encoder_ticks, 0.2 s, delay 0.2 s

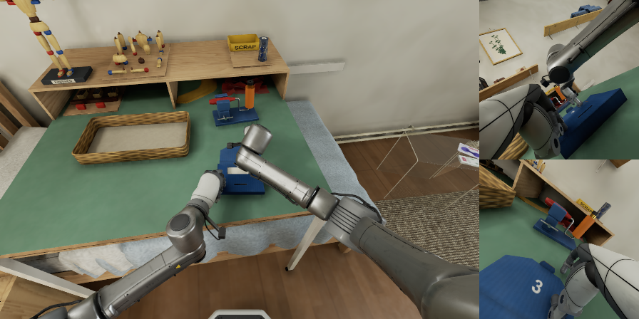R joints 41 13 -48 75 0 -65 59, 748 -37 8, 17 0 -99, 99 1 17, 28, tips 15 20 121, 17 82 123, 7 47 80, -11 43 71. L joints 6 26 -51 108 -51 -39 75, 550 57 43, 64 -20 -74, -71 22 -67, 0, tips 22 -47 87, 21 -42 130, 6 -47 80, -11 -43 72. Torso joints 786. Base. Head 0 49. Camera 128 1 642, 66 0 -75, 0 -100 0
2510,2193,1504,2904,2044,1310,2723,28,15,20,121,17,82,123,7,47,80,-11,43,71,2113,2348,1472,3281,1467,1605,2904,0,22,-47,87,21,-42,130,6,-47,80,-11,-43,72,786,0,0,2048,2048,2603

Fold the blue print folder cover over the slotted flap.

2526,2188,1510,2887,2086,1295,2701,30,15,19,122,17,82,124,7,47,81,-11,43,71,2117,2343,1475,3264,1464,1611,2909,0,23,-48,87,20,-46,132,6,-47,80,-11,-43,72,785,0,0,2048,2048,2603
